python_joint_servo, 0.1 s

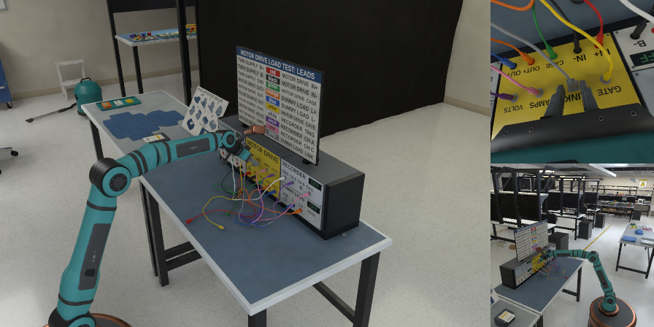R joints -5 21 77 -15 39 21, 1021 48 170, 70 -10 -71, 14 99 0, 29. Camera -125 -1305 1070, 56 69 -46, 77 -64 -2
arm.servo_j([-0.087, 0.363, 1.337, -0.256, 0.683, 0.360])
arm.gripper.move(0.029)

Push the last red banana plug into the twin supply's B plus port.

arm.servo_j([-0.108, 0.292, 1.381, -0.321, 0.746, 0.468])
arm.gripper.move(0.036)
